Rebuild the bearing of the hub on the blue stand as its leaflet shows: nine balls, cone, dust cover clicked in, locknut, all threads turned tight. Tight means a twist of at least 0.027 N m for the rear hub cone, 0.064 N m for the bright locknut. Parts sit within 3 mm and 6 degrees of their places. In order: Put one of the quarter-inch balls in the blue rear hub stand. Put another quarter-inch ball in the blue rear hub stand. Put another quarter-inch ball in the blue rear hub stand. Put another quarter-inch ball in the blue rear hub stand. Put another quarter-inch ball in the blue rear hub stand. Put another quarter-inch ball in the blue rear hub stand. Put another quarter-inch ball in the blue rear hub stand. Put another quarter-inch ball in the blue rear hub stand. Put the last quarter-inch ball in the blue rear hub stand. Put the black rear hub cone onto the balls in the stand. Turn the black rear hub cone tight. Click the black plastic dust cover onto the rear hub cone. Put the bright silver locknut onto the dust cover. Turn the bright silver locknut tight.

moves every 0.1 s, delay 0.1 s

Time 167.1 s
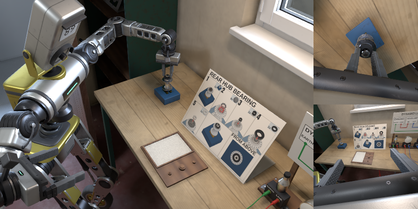C540 R448643369570526567571490430110e383692355 L515718566500600500402500521027e451666599

L500500500500448500500
L500500500500448500500
L500500500500447500500
L501500500500447499500
L501500500500447499500
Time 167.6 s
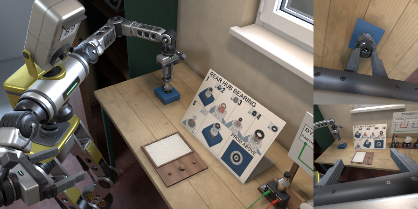C540 R448643369570526567571490430110e383692355 L515718566500600500430500429027e451666599

L500500500500447500500
L500500500500447500500
L500500500500447500500
L500499500500447500500
L500499500500447500500
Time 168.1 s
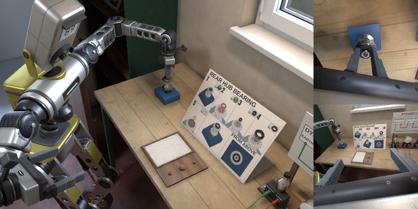C540 R448643369570526567571490430110e383692355 L515718566500600500523500403027e451666599

L500500500500448500500
L500501500500448500500
L500500500500447500500
L500500500500447500500
L500500500500447500500
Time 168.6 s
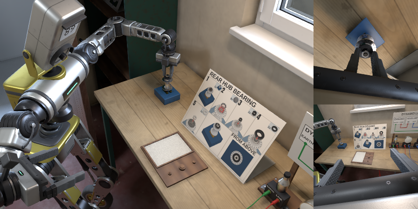C540 R448643369570526567571490430110e383692355 L515718566500600500595500468027e451666599

L500500500500451500500
L499500500500470500500
L499500500500489500500
L500500500
hold
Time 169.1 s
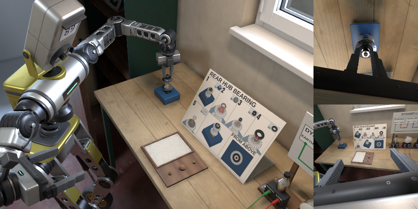C540 R448643369570526567571490430110e383692355 L515718566500600500597499525027e451666599

L500500500500501500486
hold
hold
hold
L500500500500504500500
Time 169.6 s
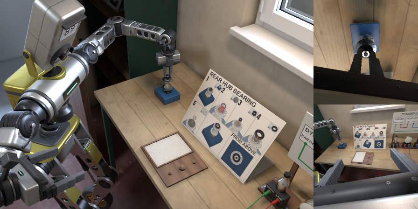C540 R448643369570526567571490430110e383692355 L515718566500600500597499524017e451666599

L500500500500522500500
L500500500500542500500
L500500500500551500500
L500500500500552500500
L500500500500553500500
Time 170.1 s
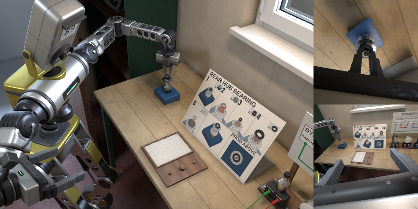C540 R448643369570526567571490430110e383692355 L515718566500600500593500462017e451666599

L500500500500553500500
L500500500500553500500
L500500500500553500500
L500500500500553500500
L500500500500553500500
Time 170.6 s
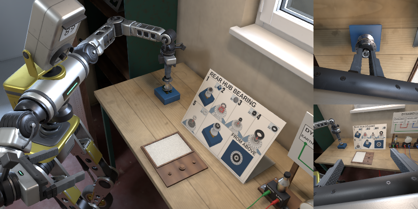C540 R448643369570526567571490430110e383692355 L515718566500600500517500401017e451666599

L500501500500553500500
L500501500500553500500
L500501500500553500500
L500501500500552500500
L500501500500552500500
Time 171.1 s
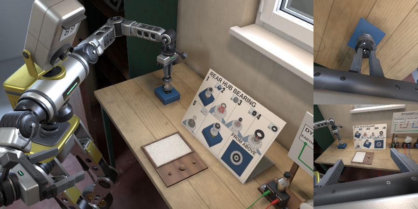C540 R448643369570526567571490430110e383692355 L515718566500600500426500433017e451666599

L500501500500553500500
L500501500500553500500
L500501500500553500500
L500501500500553500500
L500501500500553500500
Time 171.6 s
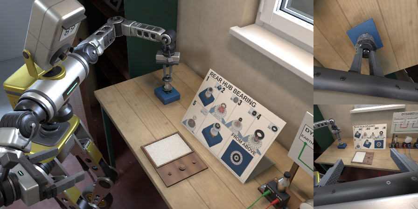C540 R448643369570526567571490430110e383692355 L515718566500600500404500526017e451666599

L500501500500553500500
L500501500500553500500
L500501500500553500500
L500501500500553500500
L500501500500553500500
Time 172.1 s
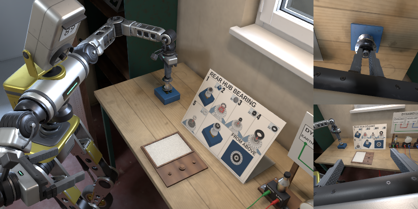C540 R448643369570526567571490430110e383692355 L515718566500600500471500596017e451666599

L500501500500549500500
L500501500500530500500
L500501500500510500500
hold
L500500500500500500500
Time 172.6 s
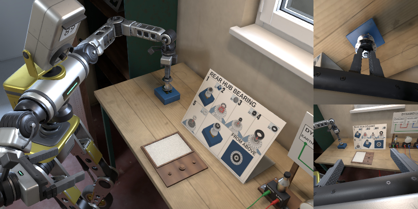C540 R448643369570526567571490430110e383692355 L515718566500600500528500596017e451666599

L500500500500500500510
hold
hold
hold
L500500500500496500500
L500500500500477500500
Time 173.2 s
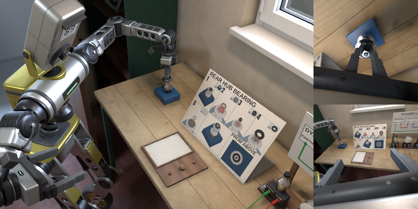C540 R448643369570526567571490430110e383692354 L515718566500600500528500596027e451666599

L500500500500458500500
L500500500500449500500
L500500500500447500500
L500500500500447500500
L500500500500447500500
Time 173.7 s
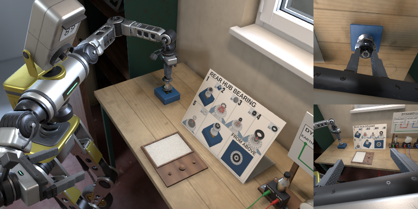C540 R448643369570526567571490430110e383692354 L515718566500600500456500590027e451666599

L500500500500447500500
L501500500500448500500
L501500500500448500500
L500500500500447500500
L500500500500447500500
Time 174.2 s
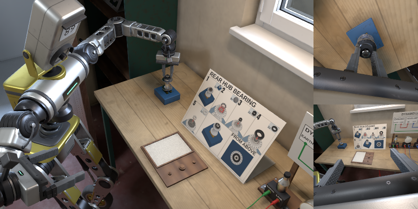C540 R448643369570526567571490430110e383692355 L515718566500600500401500511027e451667599

L500500500500447500500
L500500500500447500500
L500500500500447500500
L500500500500447500500
L500500500500447500500
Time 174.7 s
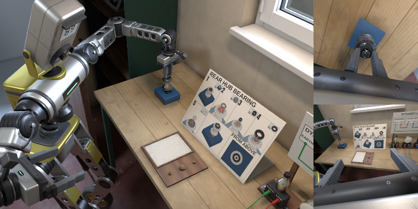C540 R448643369570526567571490430110e383692355 L515718566500600500438500422027e451667599

L500500500500448500500
L500500500500448500500
L500500500500447500500
L500500500500447500500
L500500500500447500500
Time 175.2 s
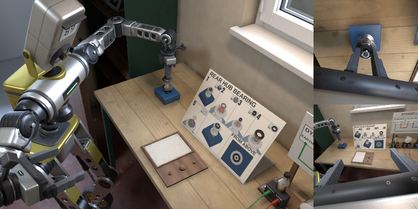C540 R448643369570526567571490430110e383692355 L515718566500600500533500406027e451666599

L500500500500447500500
L499500500500447500500
L499500500500447500500
L500500500500448501500
L500501500500451501500
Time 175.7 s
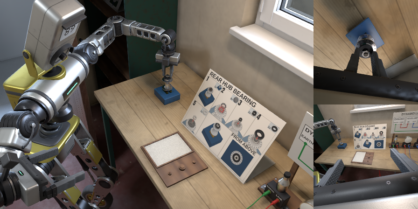C540 R448643369570526567571490430110e383692355 L515718566501600500597499477027e451665599

L500501500500469500500
L500500500
hold
L500500500500500500500
L500500500
hold
